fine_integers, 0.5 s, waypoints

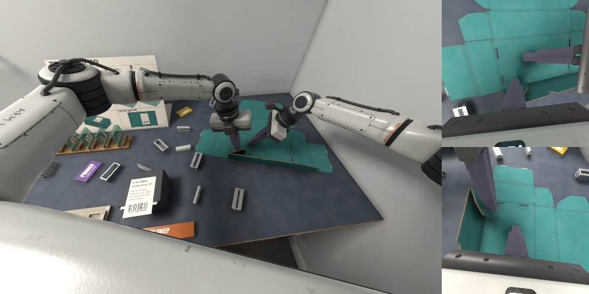R 569 -31 19, 4 49 -87, 100 -5 2, 0. L 504 23 45, 1 -25 -97, 3 -97 25, 0. Base. Head 12 52. Camera 141 16 509, 60 13 -79, 21 -98 0
56924,-3145,1889,-19868,-19037,-5359,0,50401,2322,4481,28850,420,155,0,0,0,0,2091,9089

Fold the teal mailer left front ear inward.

56408,-3430,-98,-19932,-19091,-4932,45,50747,2956,9377,28840,430,41,0,-11,1,1,2073,9074
